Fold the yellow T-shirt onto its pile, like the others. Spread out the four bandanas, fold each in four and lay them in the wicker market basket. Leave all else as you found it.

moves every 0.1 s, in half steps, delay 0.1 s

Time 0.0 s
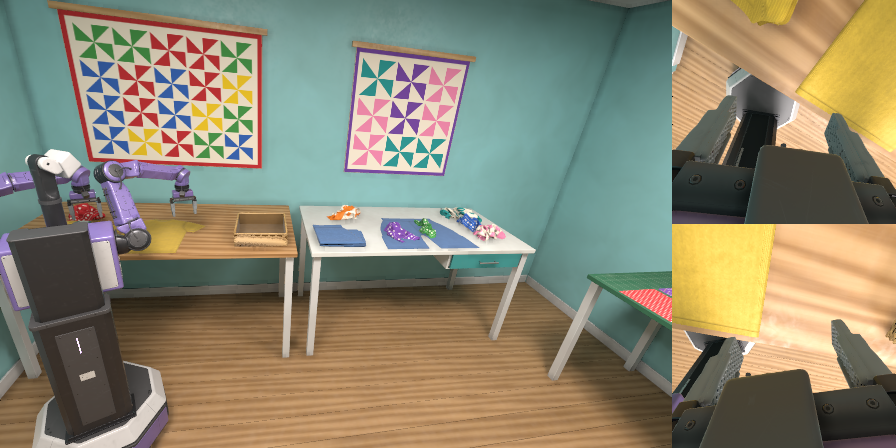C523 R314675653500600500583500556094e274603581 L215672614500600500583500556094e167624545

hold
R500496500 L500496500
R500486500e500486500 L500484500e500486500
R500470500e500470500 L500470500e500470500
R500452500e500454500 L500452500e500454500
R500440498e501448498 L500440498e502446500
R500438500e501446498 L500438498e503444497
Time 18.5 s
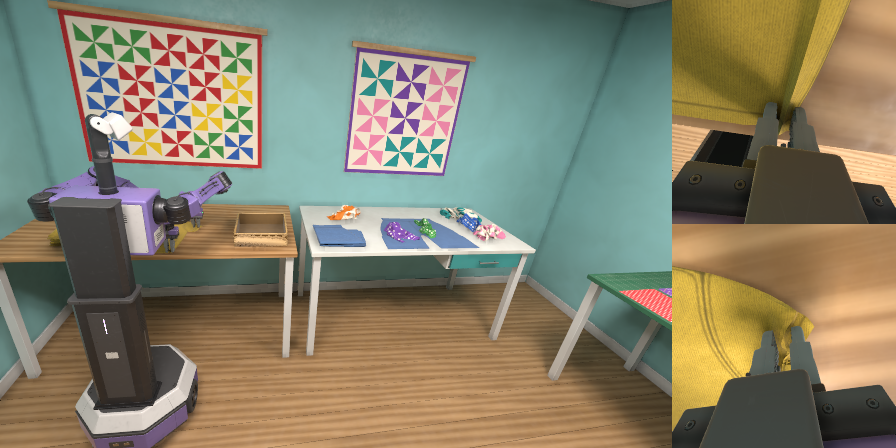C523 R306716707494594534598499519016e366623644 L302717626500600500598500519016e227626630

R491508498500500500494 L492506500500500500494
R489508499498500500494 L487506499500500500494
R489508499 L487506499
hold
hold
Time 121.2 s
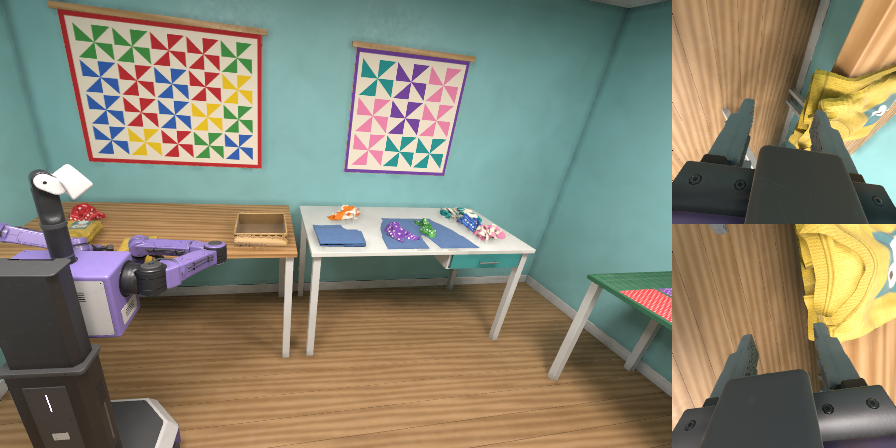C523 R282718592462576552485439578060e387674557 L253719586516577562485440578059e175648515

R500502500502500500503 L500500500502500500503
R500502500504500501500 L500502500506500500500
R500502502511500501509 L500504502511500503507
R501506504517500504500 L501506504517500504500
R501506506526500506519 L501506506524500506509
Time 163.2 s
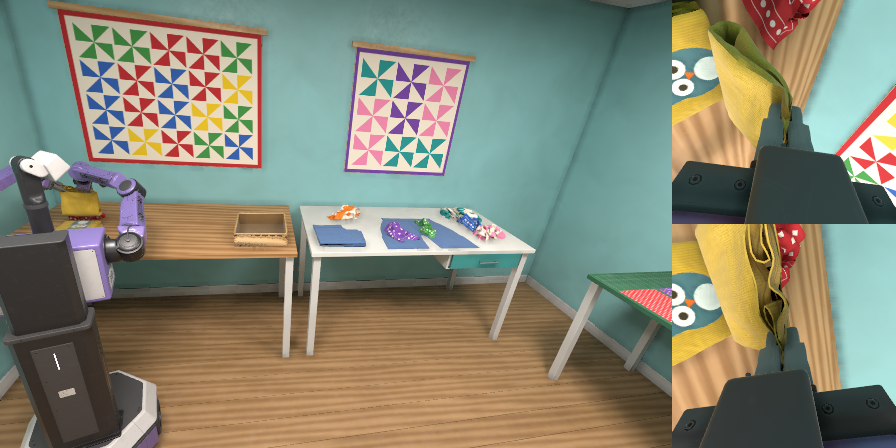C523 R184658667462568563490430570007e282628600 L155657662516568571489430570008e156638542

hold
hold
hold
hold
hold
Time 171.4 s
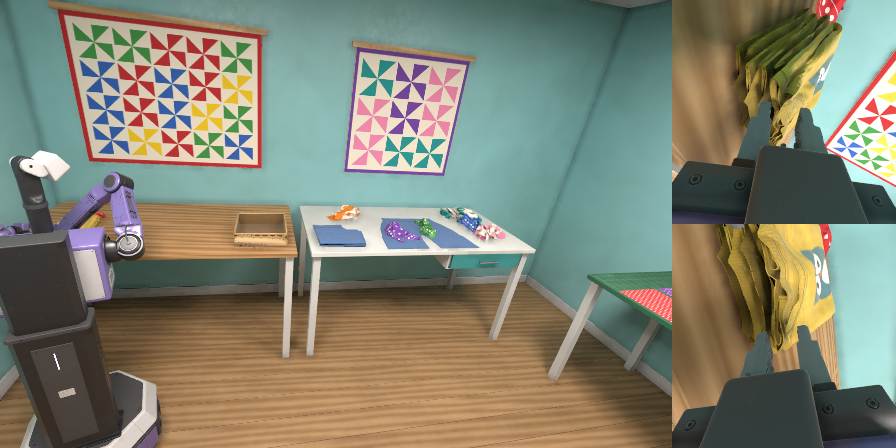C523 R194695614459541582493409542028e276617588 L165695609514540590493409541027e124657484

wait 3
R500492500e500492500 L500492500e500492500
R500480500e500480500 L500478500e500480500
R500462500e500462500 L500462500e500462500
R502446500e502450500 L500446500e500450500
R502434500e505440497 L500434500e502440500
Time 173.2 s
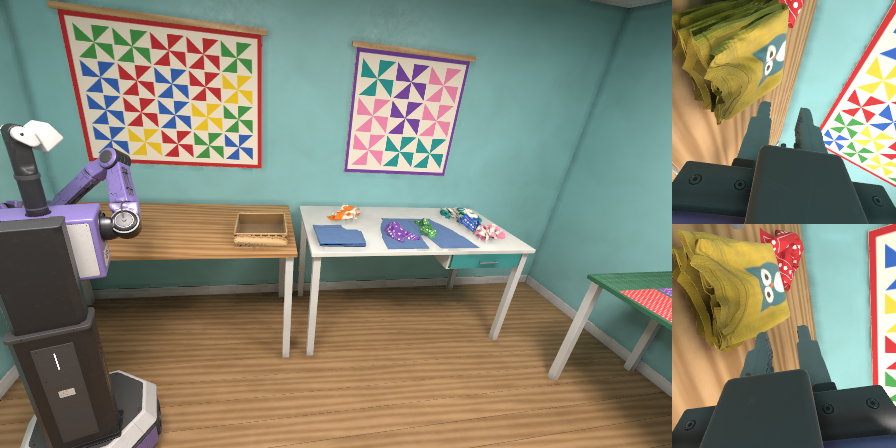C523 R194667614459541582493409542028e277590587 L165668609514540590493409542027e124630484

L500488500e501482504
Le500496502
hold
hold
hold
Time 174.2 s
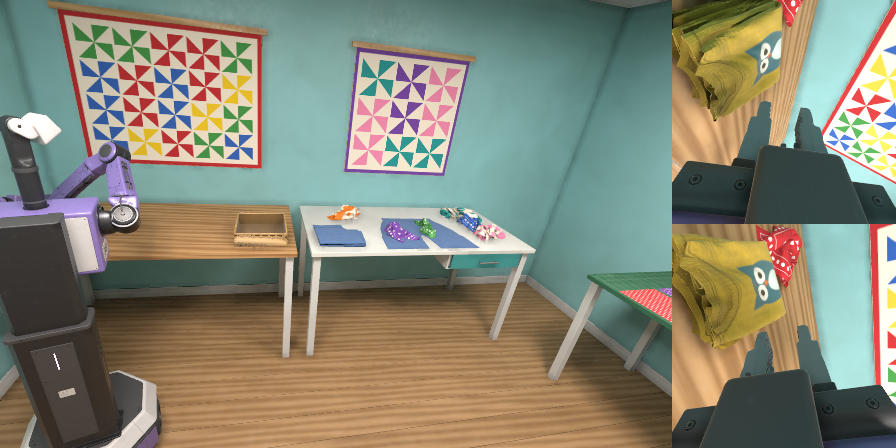C523 R195664615462545581495412547028e278586588 L165664610514545588498411546027e124623485

R522486521472518503500 L504488516475514525506
R527486524470520504500 L504488516472516528500
R529486526470520504504 L502488516472516528500
R531488525470520504500 L502488516471516526500
R531488523469520502500e543506522 L502488516471516526503
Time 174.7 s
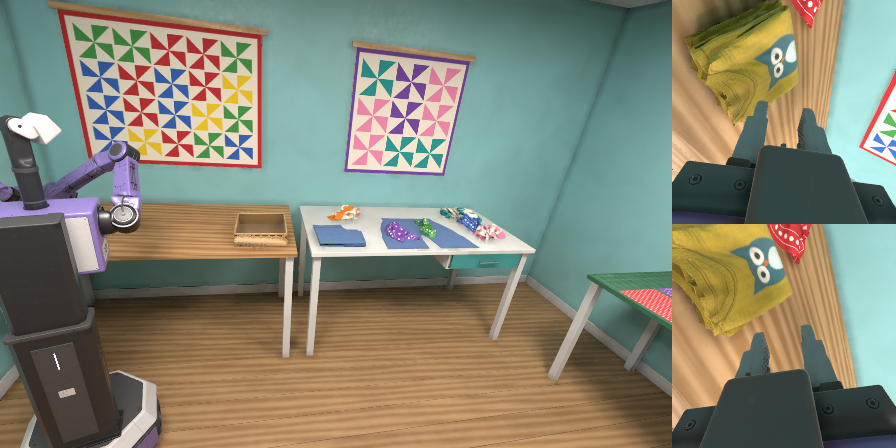C523 R201661621473562574506425566035e287585592 L166661614513565575522425562033e130606496

R533490523469520502500e543508522 L502488516472516528500
R535492522469522502503e540510521 L502488516472516528500
R537490524470522504500 L502490516472516528500
R538490521470522504500 L502490514471518526503
R538490521470522505500 L500490515471518526500
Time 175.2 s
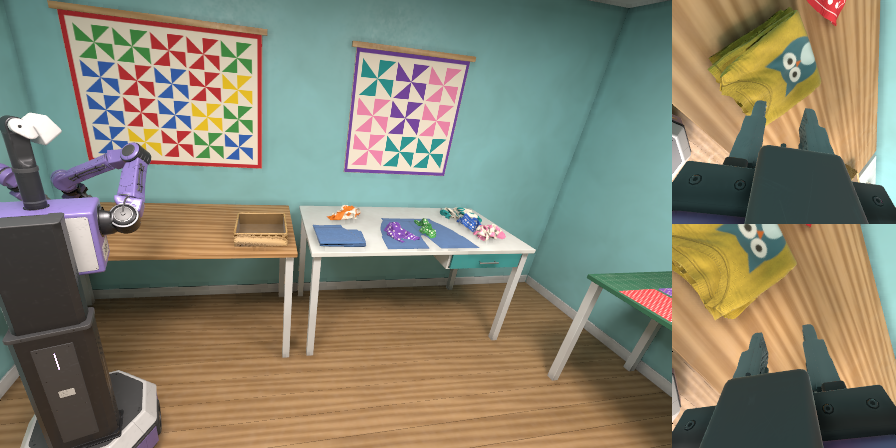C523 R207659625482576562518440578038e295587596 L166659617506580559542444571039e136598505

R540492521472524505500 L500490516475518525500
R541490523476528510500 L502490518479520522500
R545490522481532513500 L503490520484524517500
R547490523484534517500e545504505 L502490518485526514500
R549490523486534516500e547506505 L502490518486526512500
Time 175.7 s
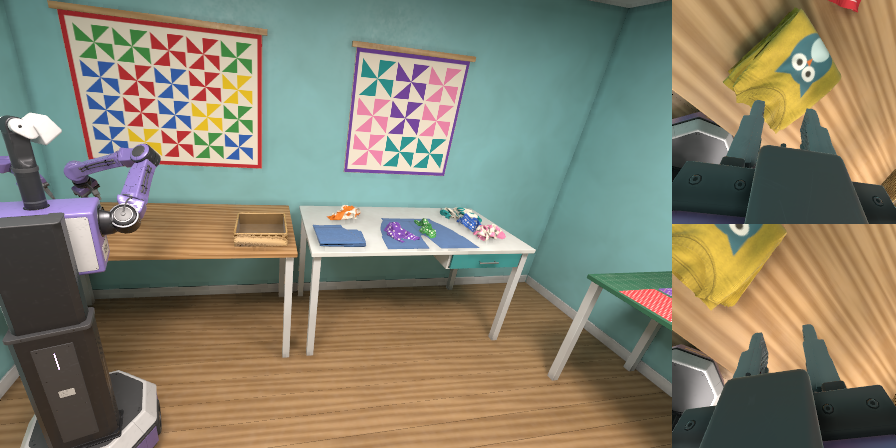C523 R217657630487586550539458582038e304587598 L166657621500590544561465571039e143594516

R551492522484534517500 L502490518486526512500
R553492524484536517500 L503490520486526512500
R557492523484536517500 L501492520485526514500
R560490524484536517500 L501492520485526514500
R562492524483534515500e559512497 L503492520487526514500
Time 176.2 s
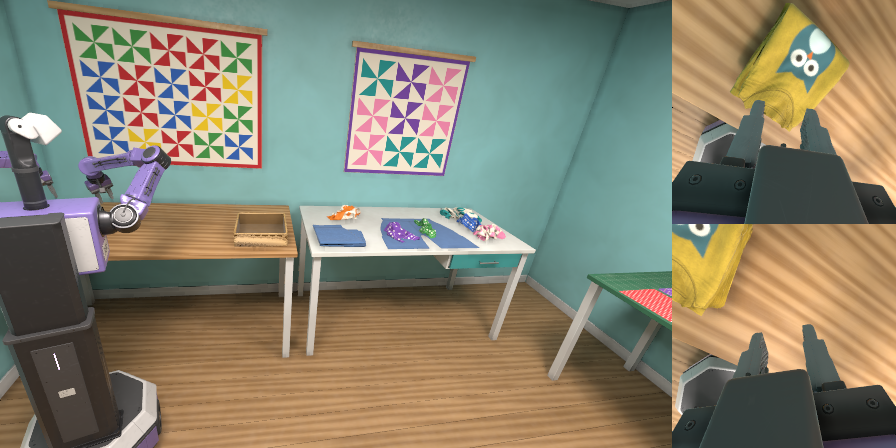C523 R228655635488590543564474572038e315588598 L167655625499594534577479560039e148594524

R564492523483534515500e559516497 L503492520487526514500
R566494523484534517500e561518495 L503494522487526514500
R566492523486534516500e562518493 L501494520486526512500
R563494521487532514500 L501494518486524512500
R554494517488528511500 L500494516488520511500
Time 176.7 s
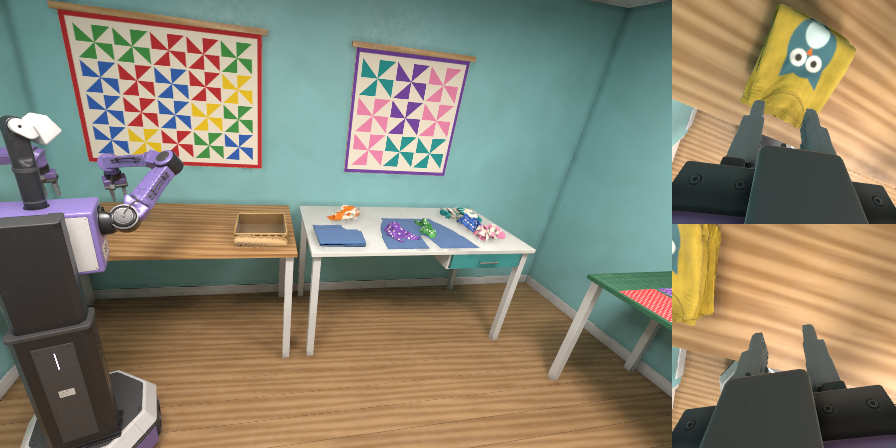C523 R243653640486593535583492555038e328592597 L167653629496597524589493545039e155595533

R540498512490522509500 L501496512492516508500e515516525
R529498509493514506500 L500500508495510505500e499524519
R516500506497508503500 L497500505e490522511
R507498502 Le493512506
hold
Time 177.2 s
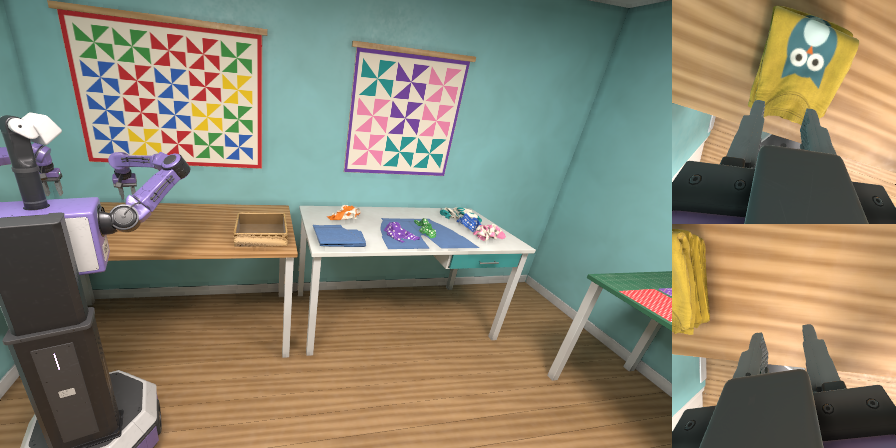C523 R250653643485594531590500544038e336594595 L167653632493598519593499536039e158598538

R502498500500500500500
R500500500
R500500500
B506500500
B517500500
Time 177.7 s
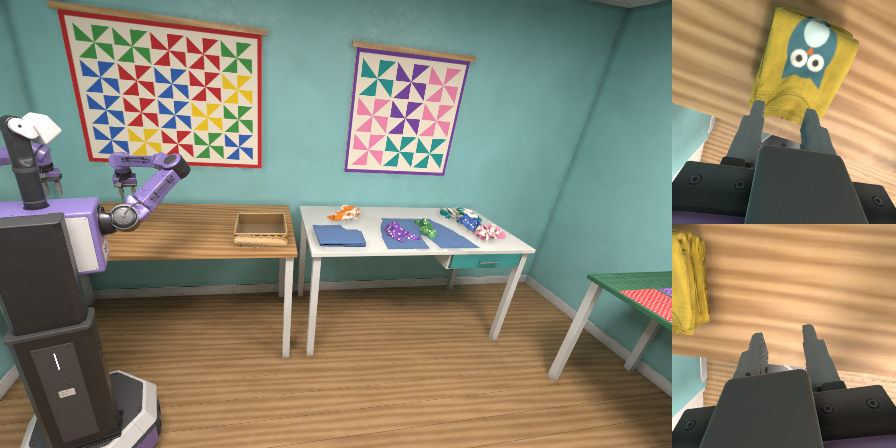C523 R250653643485594531590500544038e336594595 L167653632493598520593499536039e158599538

B531500500
B542500499
B552500499
B559500499
B565500499
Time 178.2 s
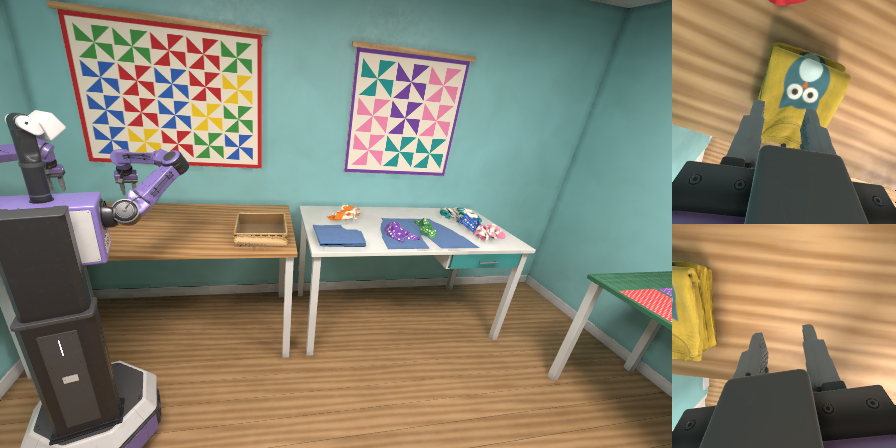C523 R240653663485594531590500544038e326594615 L157653652493598520593499536039e148599559

B567500499
B568500499
B566500499
B561500499
L501498498 B553500500
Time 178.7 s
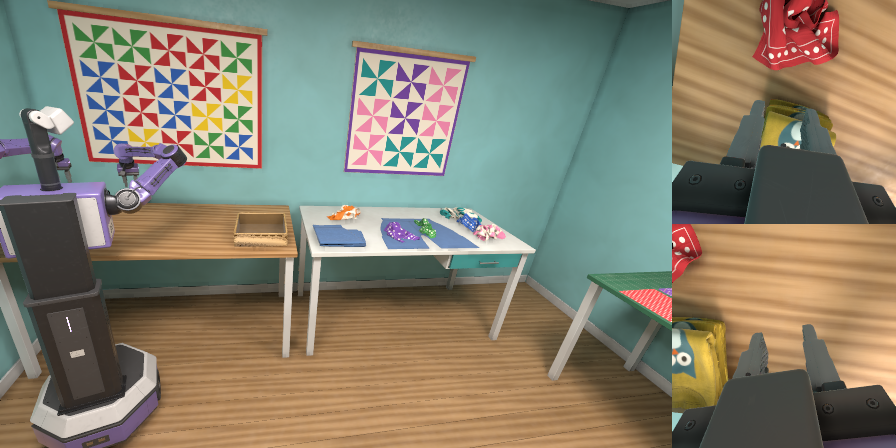C523 R227653691485594531590500543038e314594640 L143653681493598519593499536039e135599584

B544500500
B533500500
B520500499
B508500500
hold
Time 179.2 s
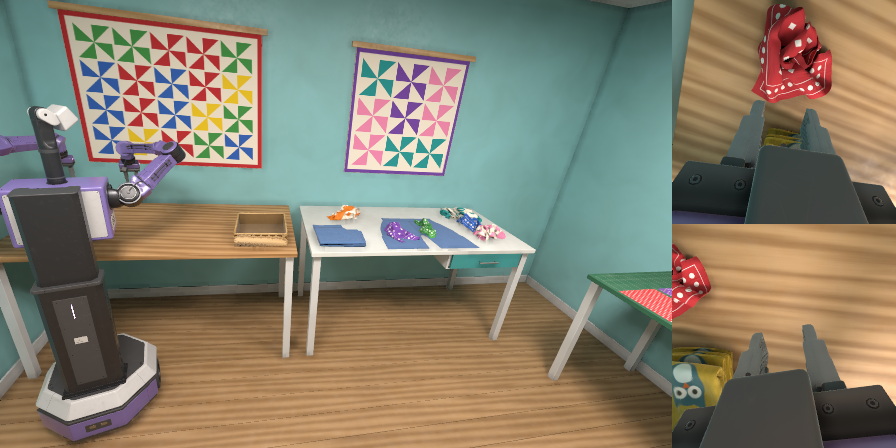C523 R219653708486594531590500543038e305594658 L135653697493598519593499536039e126599603

hold
hold
hold
hold
hold
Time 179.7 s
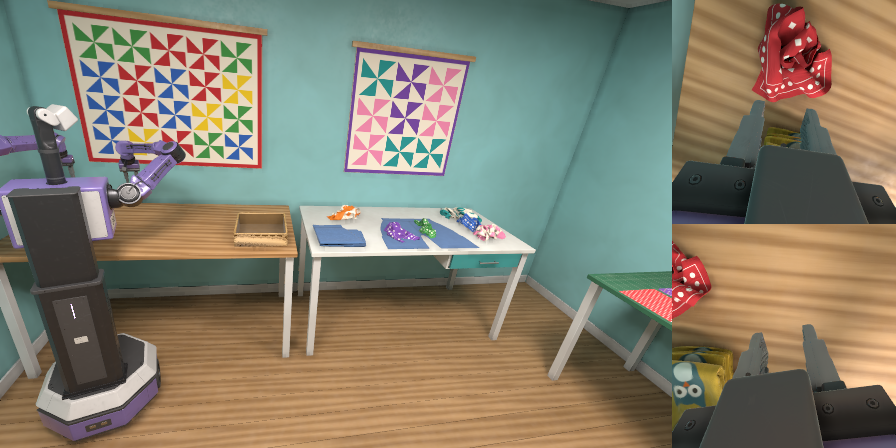C523 R219653707485594531590500543038e305594659 L136653697493598520593499536039e126599603

hold
hold
hold
hold
B501500502
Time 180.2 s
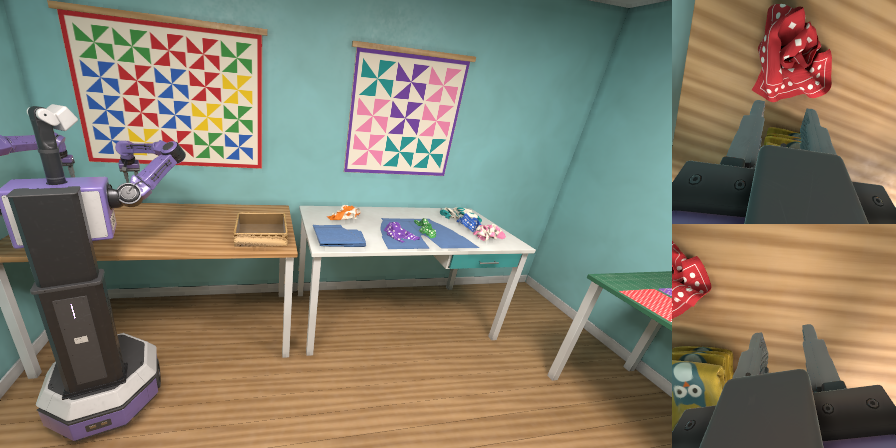C523 R219653707485594531590500543038e305594659 L136653696493598520593499536039e126599603

B505500512
B511500530
R494500501 L494502501 B517501548
L490504501 B521501557
B521501556
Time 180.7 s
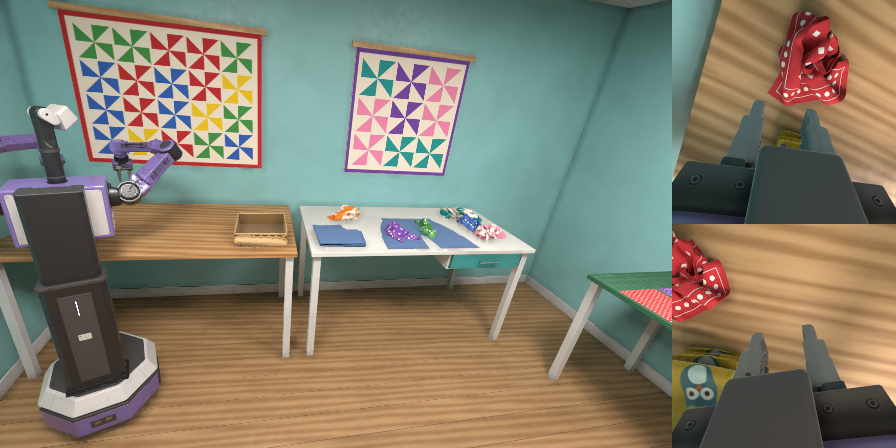C523 R203653710482594530586500552038e296594668 L122652691491598519589500545039e122599599

B517501546
B511500529
L510494498
R510498498 L511496501
L507498502
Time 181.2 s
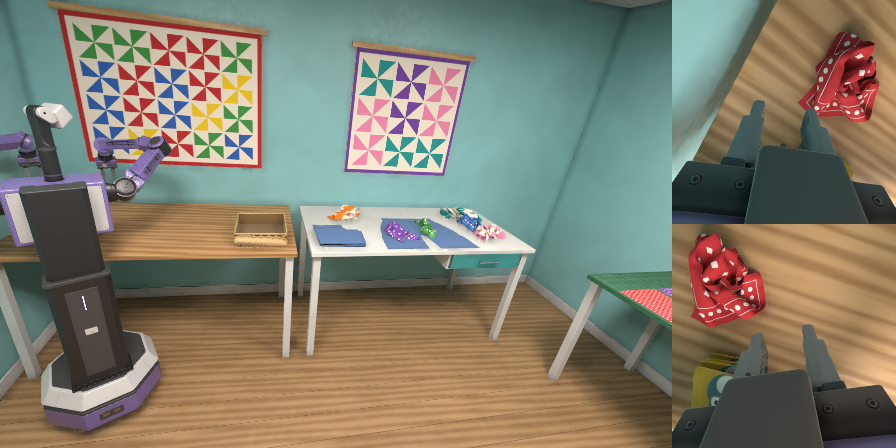C523 R183653712479594527579500561038e277594682 L104653684489598518584499554039e114599590

hold
hold
hold
R500500500
hold
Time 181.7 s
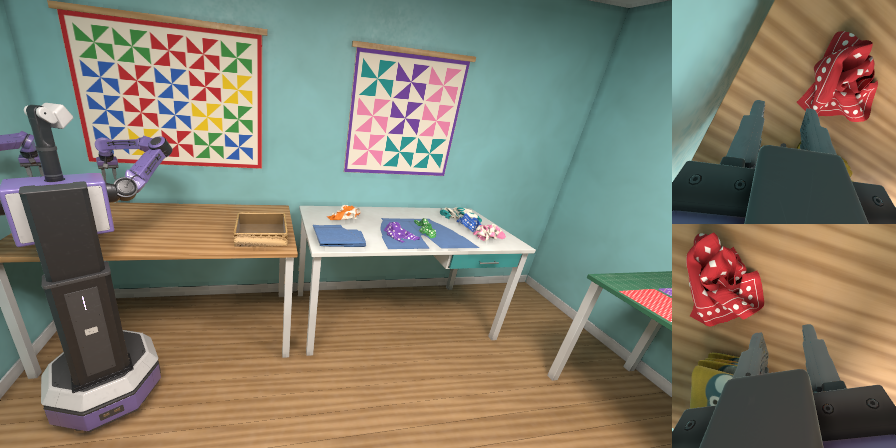C523 R184653712479594527579500561038e278594682 L104653684489598518584499554039e114599591

hold
hold
hold
R496506501500496498500 L506506500500498498500
R493514504497490497500 L515514500498496499500
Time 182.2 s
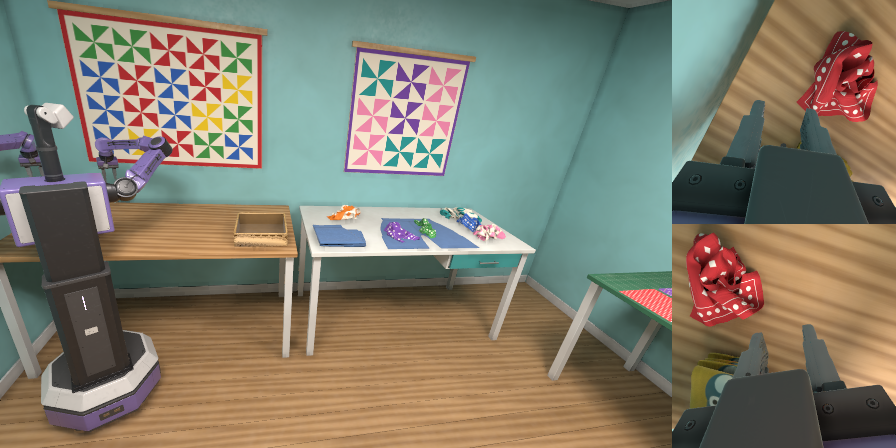C523 R184653712479594527579500561038e278594682 L104653684489598518584499554039e114599591

R487526505495484495500 L528524503495494497500
R482534509494480493500 L534534504495492497497
R474546511492472492500 L542544504493488496500
R469554514491468490500 L548554502492486494500
R465562515489464488500 L548562502490484494500
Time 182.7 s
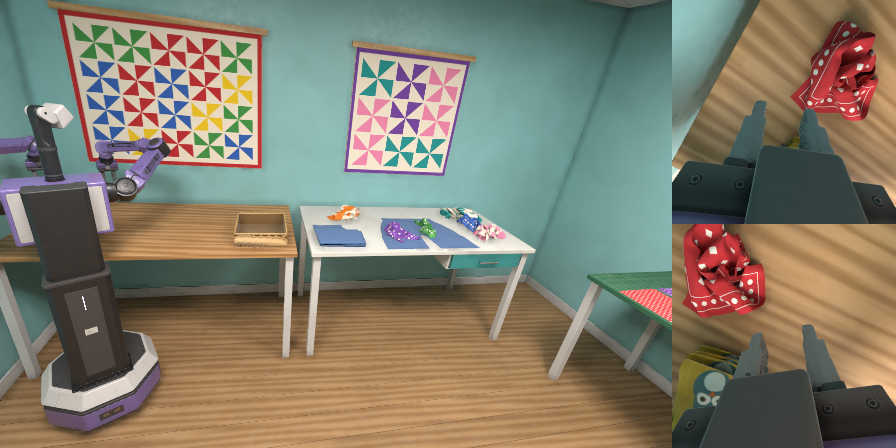C523 R179661714481596519567499574038e271597686 L112661685491599513580499560036e116601594

R461564518489464488500e443536529 L544566501492484494500
R459566517491464488500e439540528 L537568501492486494500
R457568517493464487500 L532570498492486494500
R453570518493464487500 L530574496492488494500
R451570519495464487500 L528576495494490493497
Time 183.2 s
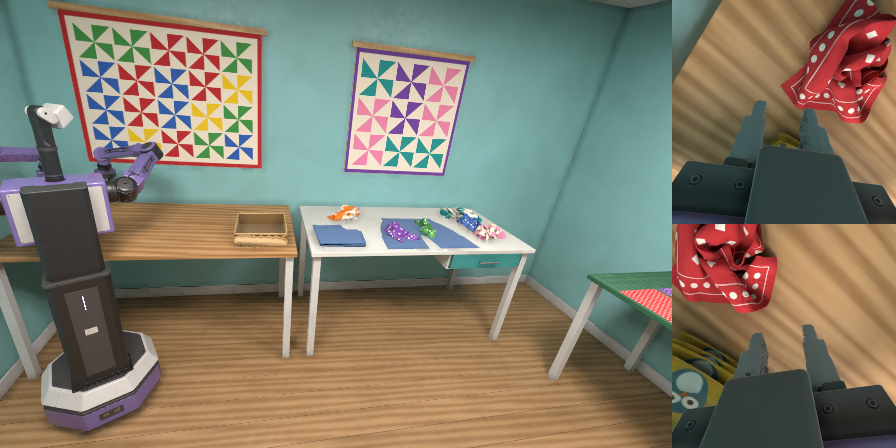C523 R170676718487599507544499590038e257605692 L121676685495600505572500569036e117607599

R448572522495464487500 L523580494494492493500
R445572520496464484500 L521580493494492493500
R449566519497468486500 L516574492495494495500
R454558516497472488500 L513564493497494495500
R464544513498478492500 L509550494497496497500
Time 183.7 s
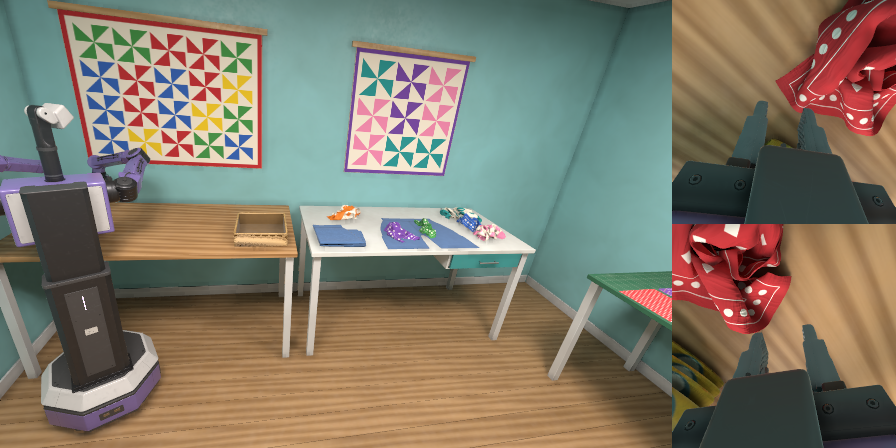C523 R160690722497600501522500598038e240614693 L125692684499600501569500573033e116614602

R475532508499484494500 L507536494
R485518506 L503520497500498498500
hold
L502502500
hold
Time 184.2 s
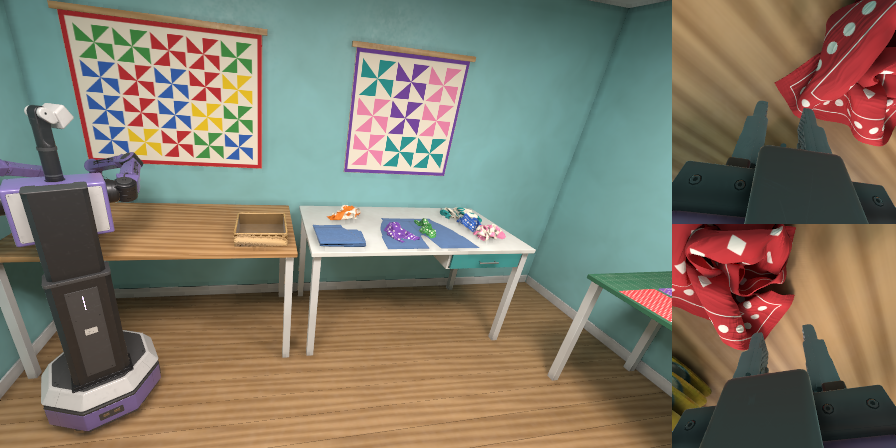C523 R156695723500600500513500599038e231621692 L126698683500600500567499574033e116618603

hold
R499506502502496500500 L498506499
R497512503502494500497 L498512499498502500497
R493524506500490500500e490524502 L496522499498504500500
R490532509500488500493e488532501 L496528499500506500500
R488544511500484500500 L495538497500506502500
R488554509502482500500 L495548497500508502500
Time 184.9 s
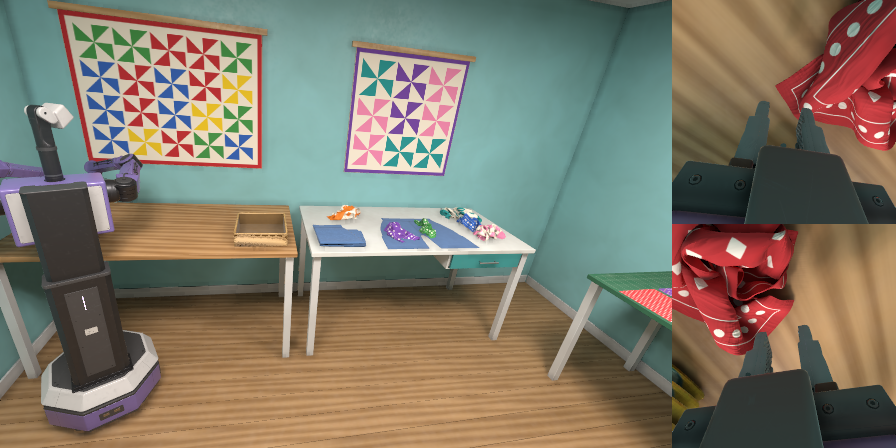C523 R155699724500600500508500600030e229624692 L126701683500600500568500573030e116620604

R489558507502484500500 L496552499
R493558504500488502500 L498552499500506500500
R497554503500492502500 L498546499
R499546502500494502500 L500540498
R500536500500496500500 L500530500
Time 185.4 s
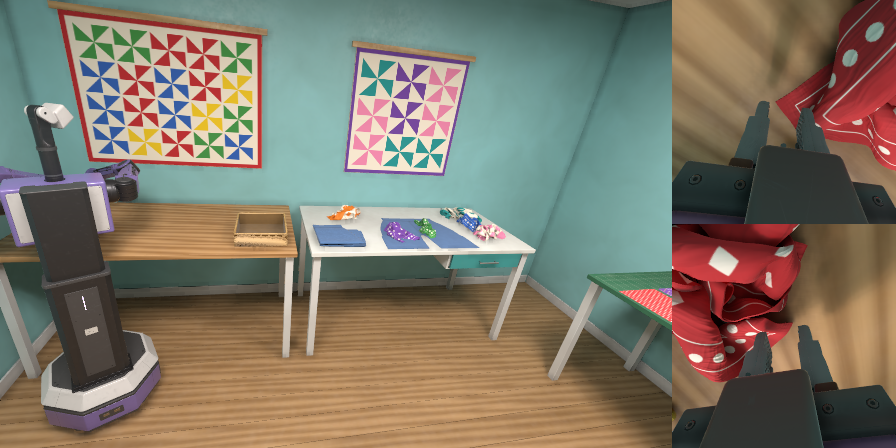C523 R153712726500600500496500600030e225633691 L125713682500600500572501570030e116627605

R500524500 L500522500500502500500
R500514500 L500512500
hold
hold
hold
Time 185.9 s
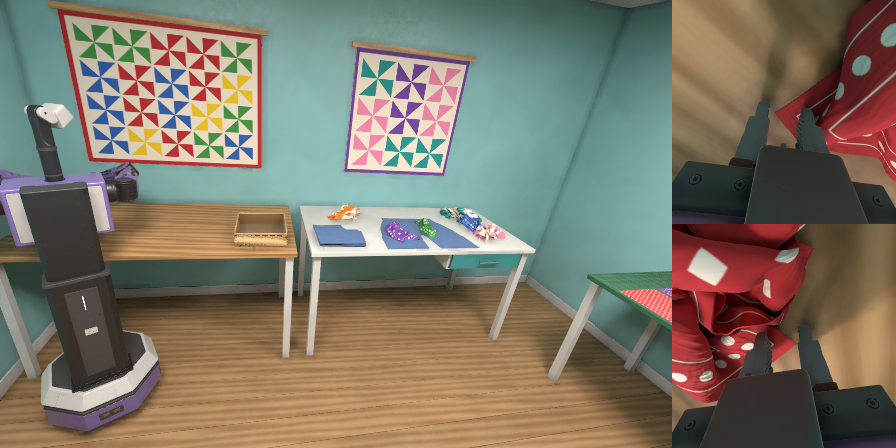C523 R152717726500600500495500600030e224635690 L125717682500600500572501569030e116629606

hold
R500500500
R500502500 L500502500
R500504500 L500504500
R500506500 L500506500
R500508500 L500506500
R500508500 L500506500
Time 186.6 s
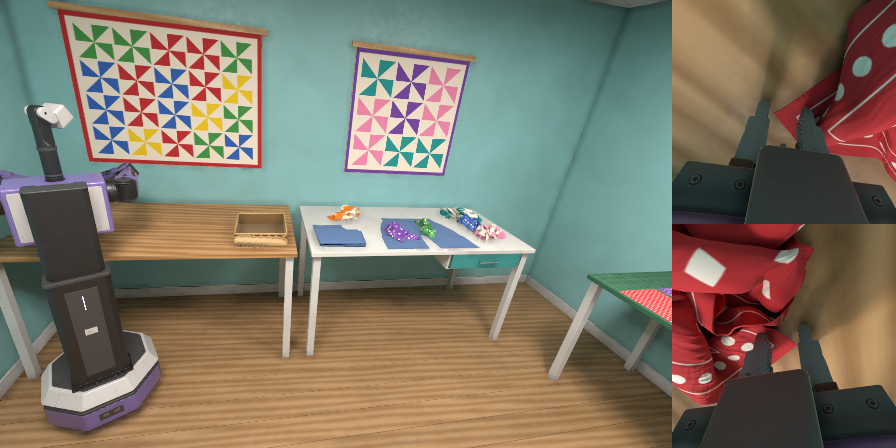C523 R152717726500600500495500600030e223635690 L125717682500600500572500569030e116629606

R500510500 L500506500
hold
R500508500 L500506500
hold
R500508500502498500496 L500506500500500500496
R501506498 L502506501
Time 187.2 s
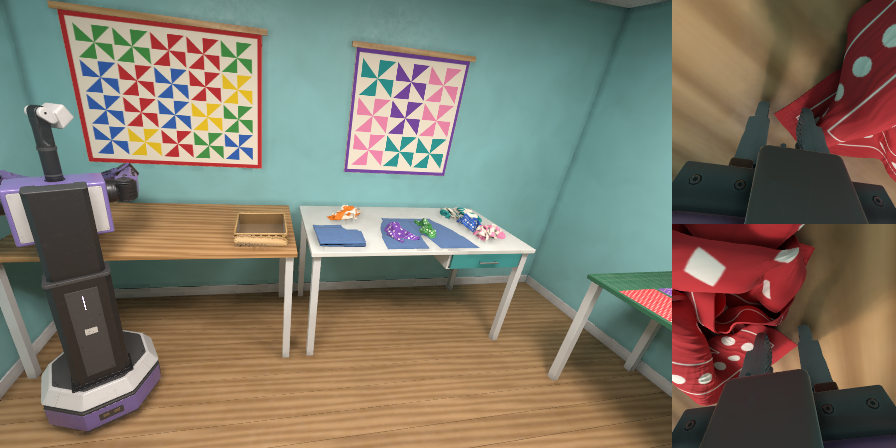C523 R152717726499600500495500600030e223635690 L125717682500600500572500569030e116629606

R501508498502500500494 L502506501498500500494
R501508496500500498500 L503506503498500500494
R501506498500500498497 L503506503498500500493
R501508496 L503506503
R501508496500500500496 L503506503500500500497
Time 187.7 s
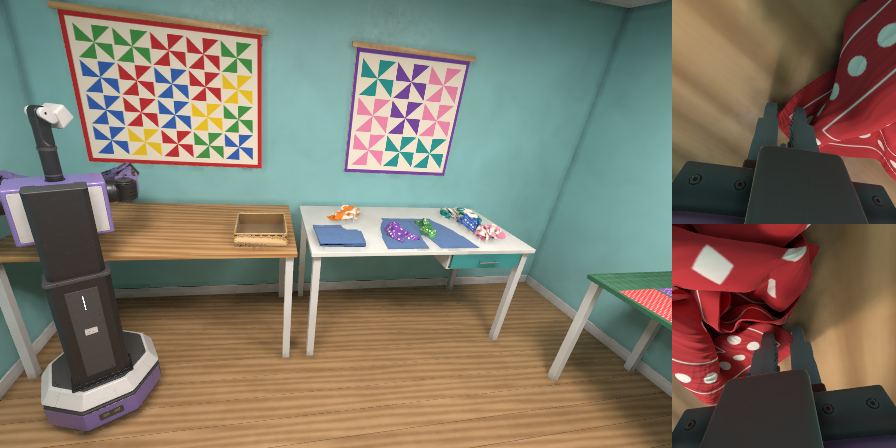C523 R153717725500600500495500600017e224635690 L125717683500600500572500569015e116629606

R500506494 L505506505
R500506494500500500494 L505506505500500500494
R500508492500500498494 L506506507498500500494
R500508492500500498495 L506506507498500500495
L506506507
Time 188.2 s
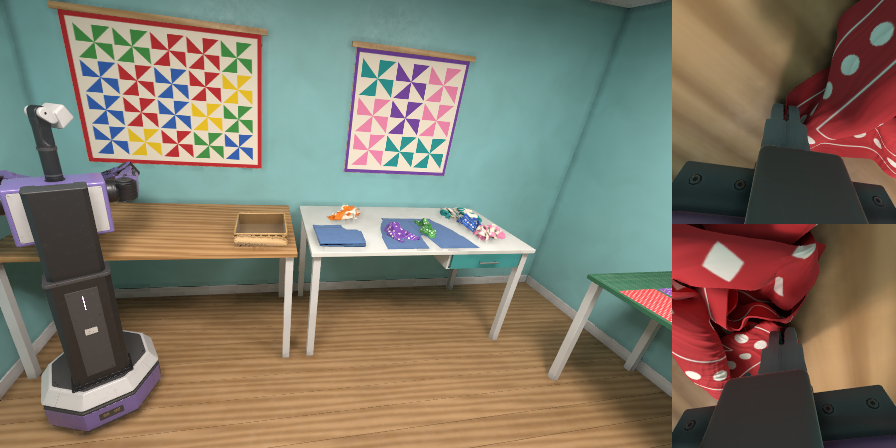C523 R153717724499600500495500600003e225634691 L126717684500600500572500569003e117630607

R501506496
hold
hold
R500508500
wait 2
R500498500
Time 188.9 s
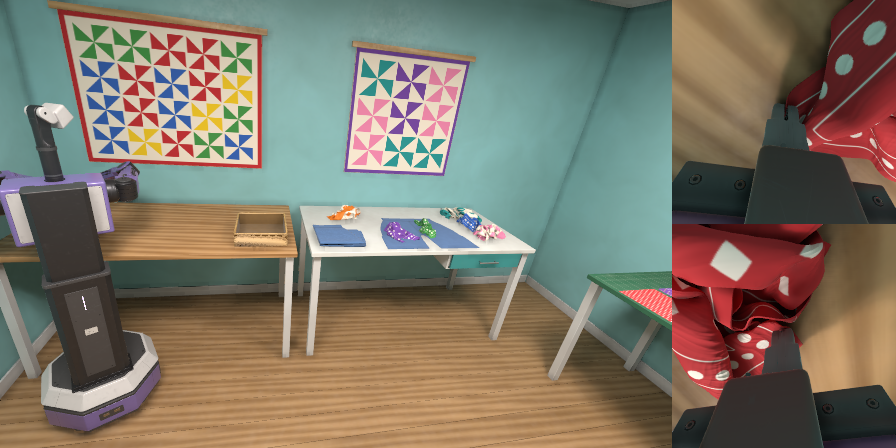C523 R153717723500600500495500600000e225634691 L127717684499600500572501569001e118630608

R500494500498500499513
R500488502493500498500
R500486506489500499514
R499488513489500499500
R498492517490502501505
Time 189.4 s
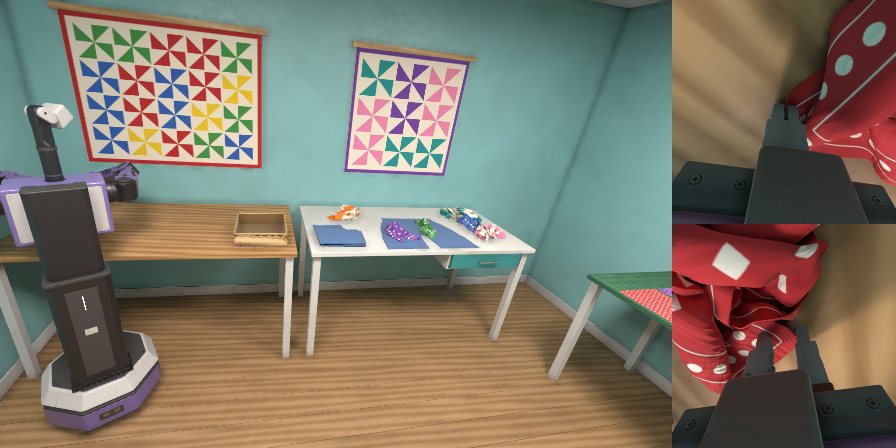C523 R153715723501600496495504600026e224634690 L127717685499600500572501569001e118630608

R498496515
R499498511494500500500
hold
hold
R500502502
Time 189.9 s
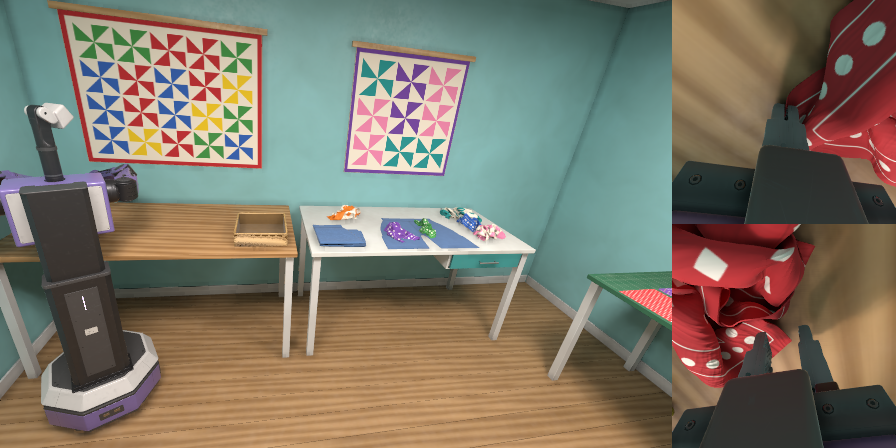C523 R153714726501600491495509599031e221637689 L127717685499600500572501569001e118630608

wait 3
R502500500500504500500
R505500497502510500500
R509502496502518501500
R511504493502524501500
R509508496502526501500
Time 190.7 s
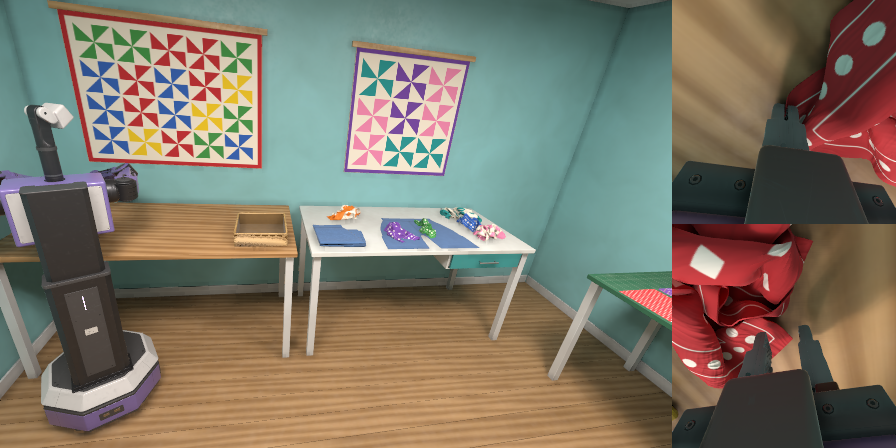C523 R154714725500600492502508600031e224635690 L127717685499600500572501569001e118630608

R505510497502524500500
R502512500502518500500
R500512500500510500500
hold
hold
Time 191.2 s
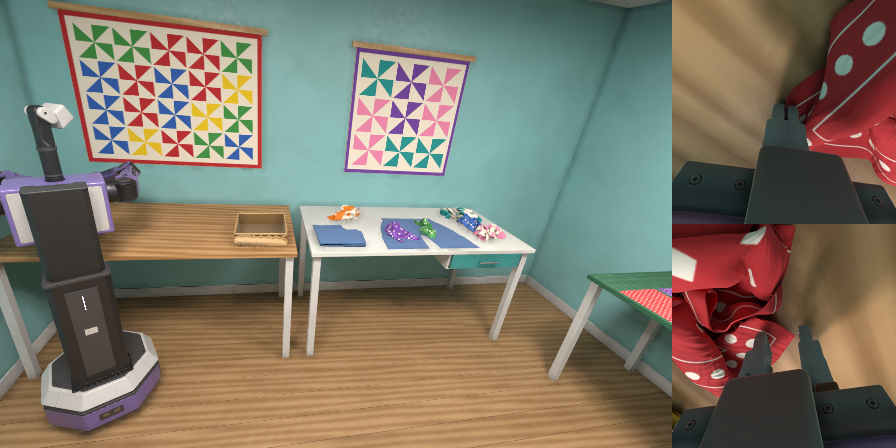C523 R155716725499600494516506599031e225634691 L127717685499600500572501569001e118630608

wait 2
R498504500
R498506500
R500510500
R500510500
R500510500
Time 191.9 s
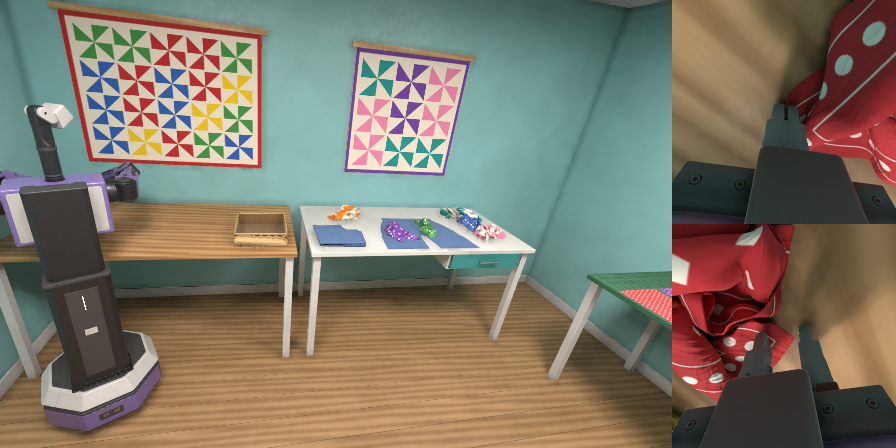C523 R155717725499600494516507599031e225634691 L127717685499600500572501569001e118630608

hold
hold
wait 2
R500508500498500500496
R500508498
R499508494498500500494
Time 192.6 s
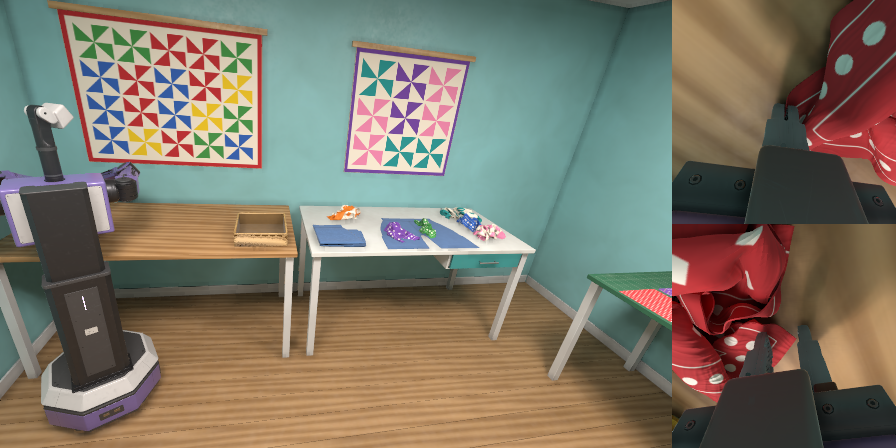C523 R155717725499600494516506599027e225634691 L127717685499600500572500569001e118630608

hold
R498508492498500500496
R498508490
R498508490498500499495
R499508490
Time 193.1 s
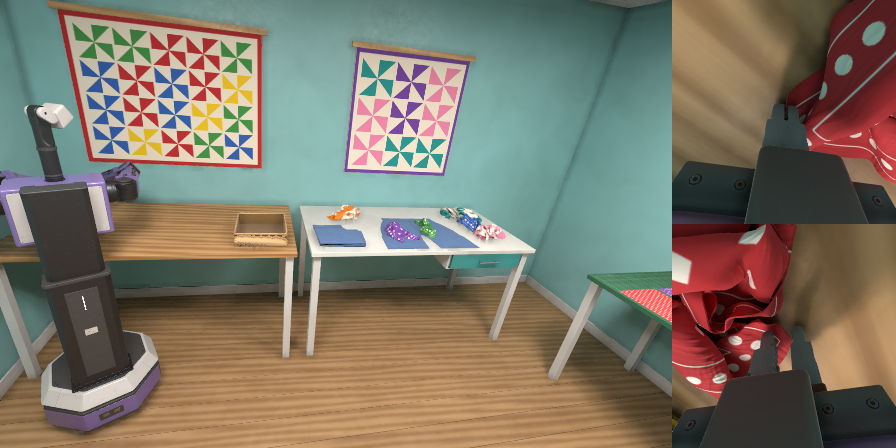C523 R155717724498600494516506599013e225634691 L127717685499600500572501569001e118630608

R500508492500500498494
R499506490500500500494
R499508490500500500495
hold
hold
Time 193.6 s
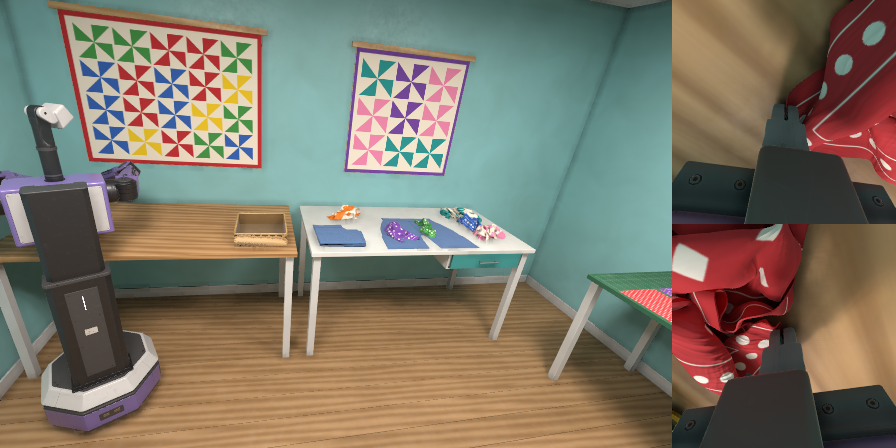C523 R154717722499600494516506598002e226633691 L127717685499600500572501569001e118630608

R500508498
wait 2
R501498498500504500500 L498496499
R501484498500508498500 L497482497500498498500
R504464499501514498500 L495462495500496498500
R506444500501520498500 L492444494500494500500
R512426497504526499500 L489426488500492500500
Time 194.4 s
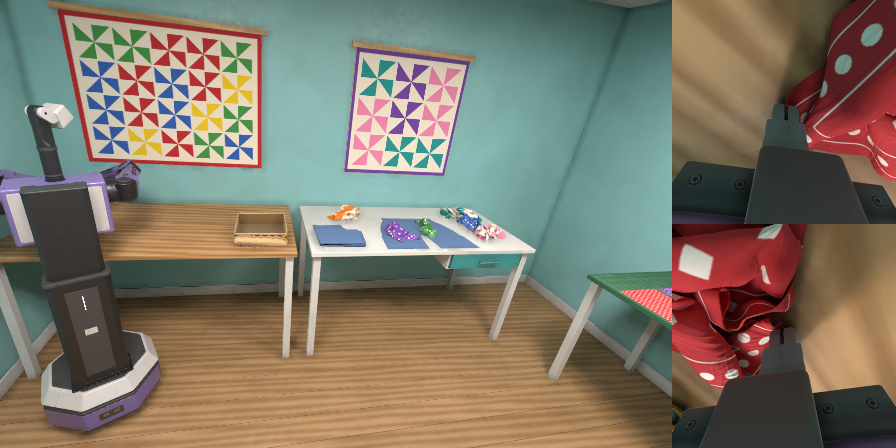C523 R154714722499600494522506597002e227629691 L126714684500600500571500570001e117627606

R516414496502532500500 L488414486500490500500
R515410494500536500500e533440502 L490410486501486498500
R517412494498540500500e535444499 L493412487503484495500
R516418492497542503500e535450499 L495418487507482494500
R516422490495542503500e538452496 L494422485509480494500
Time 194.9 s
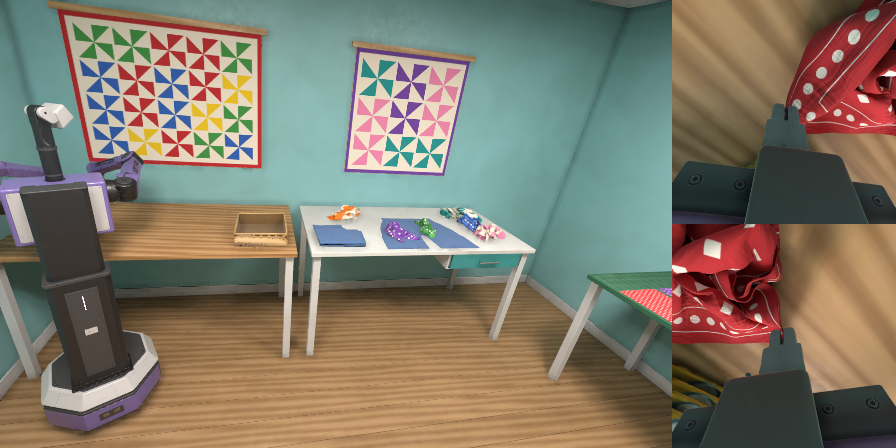C523 R157697721498600496543505590002e233618692 L124697682501600501565499576001e114618601

R517424487493542506500 L496426484509480494500
R519426485491542506500 L496428484509480494500
R519430485491544506500 L498430484509480494500
R519432485491544504500 L498430486509480494500
R519430485493544504500 L498430484509480494500
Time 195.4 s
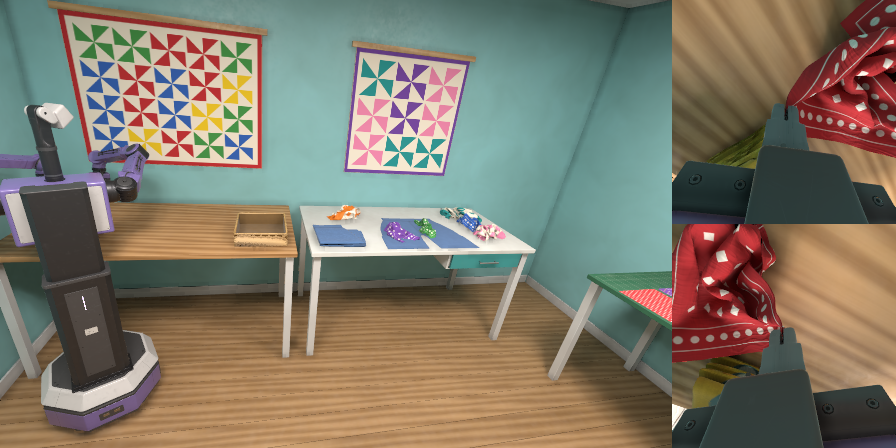C523 R162679718491599492572512569002e243605690 L123679678505599509552489585001e108608591

R518430483493542506500 L498430484509480494500
R518428483496542507500e546462486 L500430484509478494500
R518428483496542507500 L500428485509478496500
R519428485496542507500 L500428485510480498500
R517428485496542509500 L500428485510480498500
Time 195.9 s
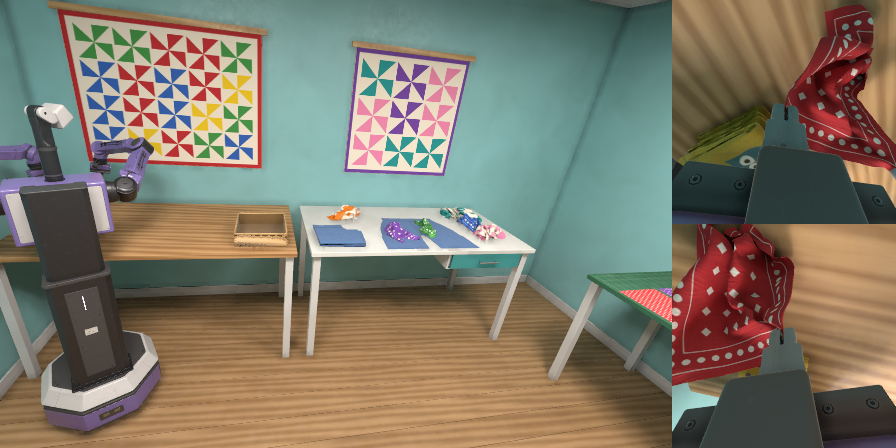C523 R166663714483598493589518541002e253596686 L123663675507598517537481591001e106601582

R516428483496542509500 L500426485510480498500
R516426483498542509500 L498426484509478496500
R518426483498542509500e542464471 L500426484510480498500
R518428483498542509500e540468469 L500430484508480498500
R514436484498538509500e534472471 L501436487508482498500e510472473
